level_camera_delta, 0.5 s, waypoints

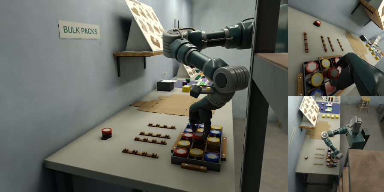R 175 288 657, 0 100 2, -40 -2 92, 23, tips 15 20 124, 15 70 125, 7 45 62, -10 43 56, -22 42 51. Base. Camera 367, -1 23 97, 100 3 0

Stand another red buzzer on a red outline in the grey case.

R499514501499499500485t501509499i501491499m500500500r500500500l500500500 B500500500
